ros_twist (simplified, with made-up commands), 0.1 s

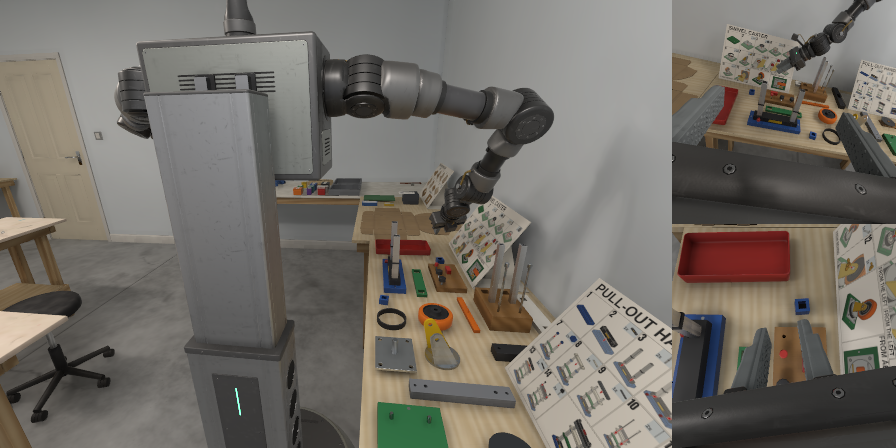R 462 -539 956, 71 2 -71, 18 -97 15, 28. L 469 72 1188, 0 -99 -16, -100 0 0, 110. Base. Camera -641 -292 1353, 94 13 -33, 13 -99 -2

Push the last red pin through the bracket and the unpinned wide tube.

right_twist: {linear: {x: 0.011, y: 0.001, z: -0.214}, angular: {x: 0.51, y: -0.48, z: -0.48}}
right_gripper: {position: 0.028}
left_twist: {linear: {x: 0.000, y: 0.000, z: 0.000}, angular: {x: 0.00, y: 0.00, z: 0.00}}
left_gripper: {position: 0.110}
cmd_vel: {linear: {x: 0.000, y: 0.000}, angular: {z: 0.00}}
